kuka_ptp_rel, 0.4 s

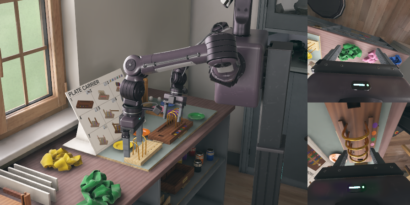R joints 89 65 -119 115 -47 -3 57, 396 -209 89, 6 31 -95, -98 21 0, 71. L joints 16 121 -28 112 -70 24 105, 332 506 285, 0 0 -100, 0 100 0, 110. Torso joints 780. Base. Camera -159 1765 973, 29 -88 -36, -95 -32 0

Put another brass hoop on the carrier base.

R: PTP_REL {A1 3.09, A2 1.52, A3 2.35, A4 3.00, A5 -4.53, A6 1.36, A7 2.56}
L: PTP_REL {A1 0.06, A2 0.01, A3 -0.07, A4 0.02, A5 0.02, A6 0.00, A7 -0.01}
